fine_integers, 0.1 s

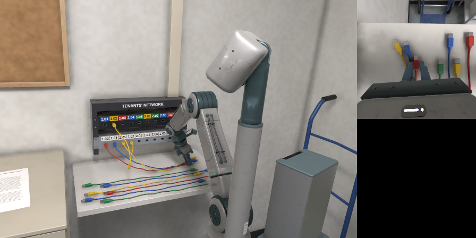R 565 -261 20, -7 -42 -91, -99 16 0, 18. Base. Camera -416 627 660, 74 -61 -30, -62 -78 5
56510,-26059,2018,18053,-21160,3979,1775,0,0,0

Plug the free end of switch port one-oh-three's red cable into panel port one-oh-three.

56177,-25929,1410,18050,-21165,3977,1774,-1,0,1
